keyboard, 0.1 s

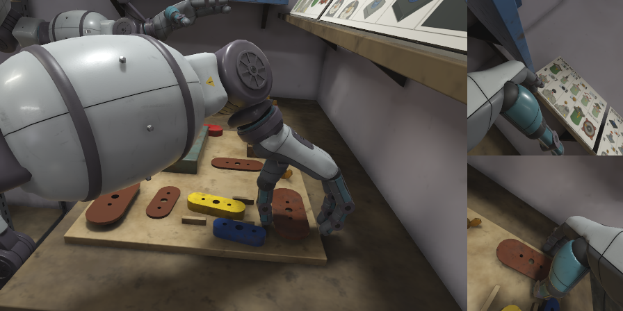R 125 309 426, 3 100 0, 100 -3 -5, 74, tips 21 11 153, 30 105 155, 6 105 154. L -74 28 921, 70 -8 -71, -65 34 -68, 119, tips 21 13 152, 30 -130 154, 6 -130 154. Camera 350, 3 43 90, 100 -7 0

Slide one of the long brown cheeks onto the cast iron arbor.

R> f2
